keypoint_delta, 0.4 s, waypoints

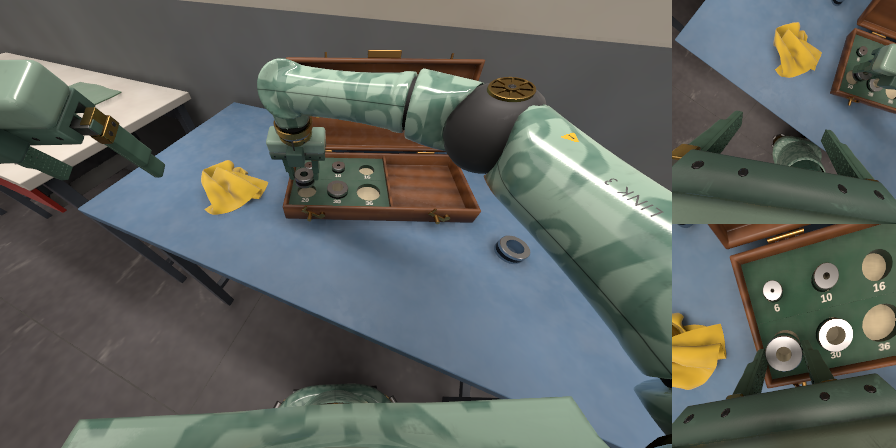R -77 357 422, 1 98 20, 100 0 -4, 47. L -291 182 228, -1 94 34, 100 0 4, 110. Base. Camera 444, 0 80 60, 100 0 0

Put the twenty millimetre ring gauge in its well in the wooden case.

R502523497510500503489500504 L500499499 B500500500
